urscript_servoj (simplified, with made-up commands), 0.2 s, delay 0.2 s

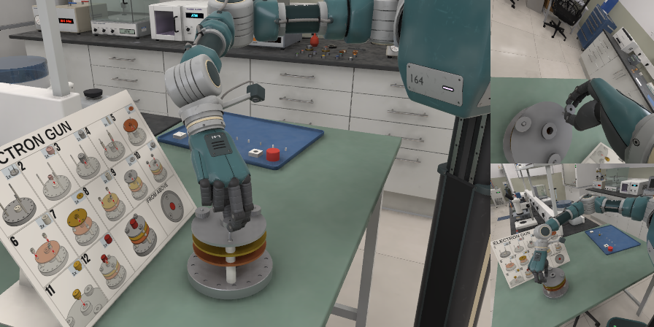R joints 90 28 -100 86 115 -50 -41, 545 55 145, 0 1 -100, 3 100 1, 16, tips 15 32 124, 24 61 125, 6 64 125, -10 43 56, -22 42 51. Torso joints 754. Base. Camera 805 635 523, -40 -82 -41, -90 44 -1
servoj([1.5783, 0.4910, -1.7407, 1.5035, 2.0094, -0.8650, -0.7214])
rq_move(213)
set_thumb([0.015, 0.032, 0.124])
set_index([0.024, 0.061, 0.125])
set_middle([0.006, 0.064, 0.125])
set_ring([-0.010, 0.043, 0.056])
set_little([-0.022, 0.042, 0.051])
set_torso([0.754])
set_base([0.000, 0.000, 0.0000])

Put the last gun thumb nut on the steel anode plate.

servoj([1.5869, 0.4920, -1.7562, 1.5046, 2.0203, -0.8518, -0.7296])
rq_move(252)
set_thumb([0.015, 0.042, 0.121])
set_index([0.023, 0.056, 0.123])
set_middle([0.006, 0.058, 0.122])
set_ring([-0.011, 0.043, 0.056])
set_little([-0.021, 0.041, 0.051])
set_base([0.000, 0.000, -0.0003])
